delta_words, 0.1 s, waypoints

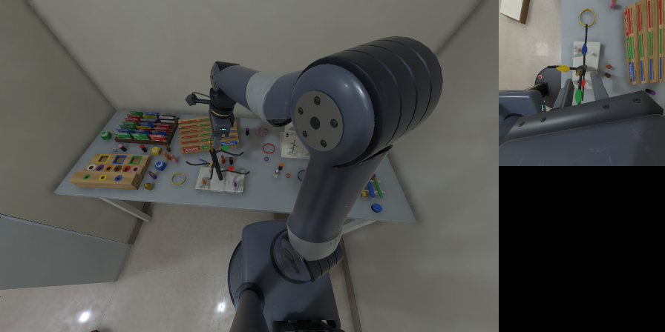R -121 445 392, -30 95 -8, -25 0 97, 34. Base. Camera 742, 0 84 54, 100 0 0

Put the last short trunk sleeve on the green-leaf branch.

R right 31 up 34 away 6 cw 7 tipright 2 B500500500
